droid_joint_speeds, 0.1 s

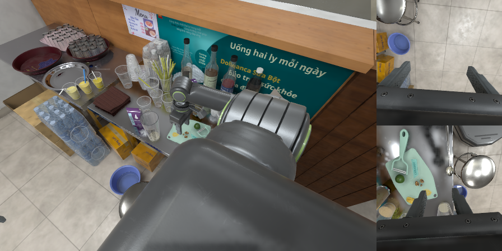R joints -7 50 118 50 -101 19, 341 -421 221, 0 0 -100, -1 100 0, 48. L joints 44 9 57 10 -100 6, 641 234 202, 0 0 -100, 0 100 0, 110. Torso joints 864. Camera 95 -65 816, 31 -50 -80, -85 -53 0

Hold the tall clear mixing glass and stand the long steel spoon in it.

[-0.26, -0.62, -0.17, -0.64, 0.16, -0.47, 0.82, 0.00, 0.00, -0.01, 0.00, 0.00, 0.00, 0.00, 0.000]
